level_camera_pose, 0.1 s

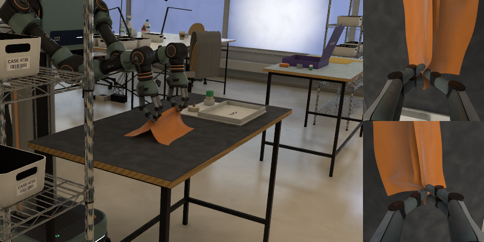R -93 445 1670, 17 99 1, 86 -14 -50, 0, tips 0 -2 146, 12 12 147, -12 13 147. L 8 444 1841, 8 99 -14, -86 14 50, 0, tips 0 9 145, 12 -4 147, -12 -3 146. Base. Camera 533, 1 26 96, 100 -5 0
R477611668517599501586486450000t500500500i500500500m500500500 L502611710508599486414514550000t500500500i500500500m500500500 B500500500

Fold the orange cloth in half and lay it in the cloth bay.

R477612667517599501586486450000t500520488i500482492m500485493 L502611710508599486415514550000t500483491i500515493m500514493
